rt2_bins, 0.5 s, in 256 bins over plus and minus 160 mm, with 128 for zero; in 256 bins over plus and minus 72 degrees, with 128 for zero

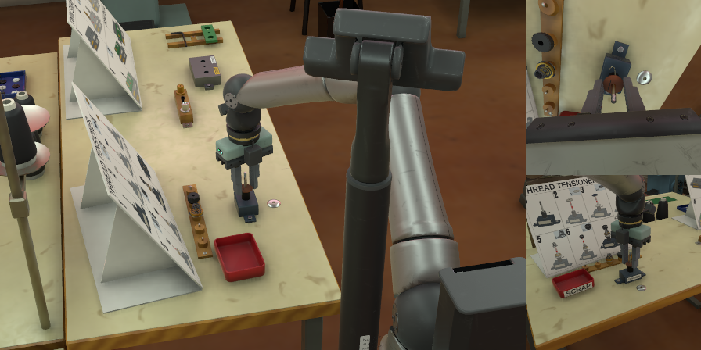R 626 180 62, 0 0 -100, 36 -93 0, 29. Camera -857 427 1143, 80 -15 -57, -20 -98 -2

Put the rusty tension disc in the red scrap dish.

0 128 128 157 128 128 128 255
